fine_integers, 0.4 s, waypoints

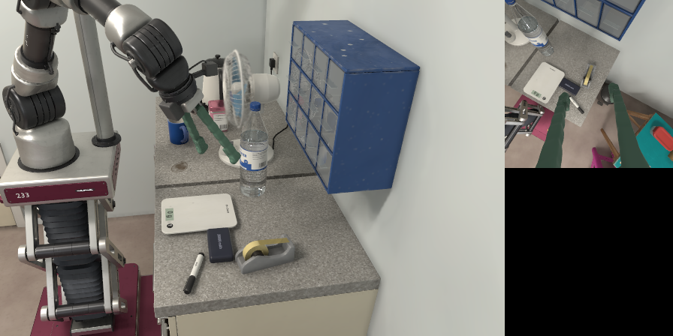R 439 454 380, -17 42 -89, 77 63 15, 80. Camera 1214 371 827, -83 17 -53, 18 98 3
43908,45364,37998,-11441,-25210,-4572,8000

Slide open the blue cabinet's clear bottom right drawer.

41183,58958,34503,-15834,-20191,-6558,7998
